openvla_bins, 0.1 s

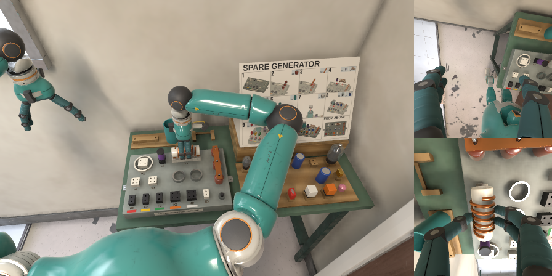R -78 40 899, 0 66 75, 9 75 -66, 36, tips 0 -26 144, 12 27 146, -12 27 146. L -447 -51 731, 1 66 75, 98 -14 11, 126, tips 0 75 145, 12 -74 147, -12 -74 147. Base. Camera 1621, -1 -66 -75

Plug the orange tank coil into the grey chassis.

128 129 130 128 128 128 43 128 128 128 128 128 128 128 128 128 128 128 128 128 128 128 255 128 128 128 128 128 128 128 128 128 128 128 128
